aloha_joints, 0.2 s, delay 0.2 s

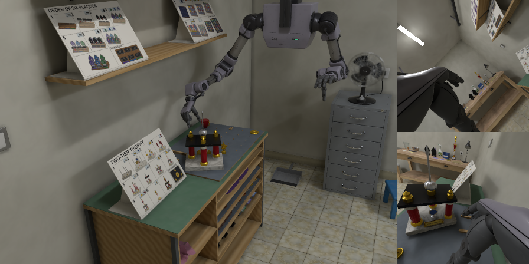R joints 0 31 85 47 -46 10, 488 -424 182, 6 38 -92, 98 -22 -2, 71, tips 15 -12 123, 26 103 125, 5 44 75, -11 40 66, -27 38 59. L joints -30 12 136 0 -20 0, 420 286 427, 76 4 -65, -65 20 -73, 96, tips 15 12 123, 26 -105 124, 5 -106 125, -16 -106 122, -40 -102 103. Torso joints 681. Base. Camera 2275 594 975, -81 -45 -38, -47 88 -4
[-0.523, 0.209, 2.375, 0.000, -0.352, 0.001, 1.00, 0.015, 0.012, 0.123, 0.026, -0.105, 0.124, 0.005, -0.106, 0.125, -0.016, -0.106, 0.122, -0.040, -0.102, 0.103, -0.001, 0.537, 1.476, 0.828, -0.810, 0.180, 0.73, 0.015, -0.012, 0.123, 0.026, 0.103, 0.125, 0.005, 0.044, 0.075, -0.011, 0.040, 0.066, -0.027, 0.038, 0.059, 0.681, 0.000, 0.000, 0.000]

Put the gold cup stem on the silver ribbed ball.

[-0.524, 0.209, 2.375, -0.001, -0.352, 0.002, 1.00, 0.015, 0.012, 0.123, 0.026, -0.105, 0.124, 0.005, -0.106, 0.125, -0.016, -0.106, 0.122, -0.040, -0.102, 0.103, -0.040, 0.555, 1.420, 0.861, -0.735, 0.142, 0.51, 0.015, 0.005, 0.122, 0.024, 0.091, 0.126, 0.005, 0.044, 0.075, -0.011, 0.040, 0.065, -0.027, 0.038, 0.059, 0.681, 0.000, 0.000, 0.000]
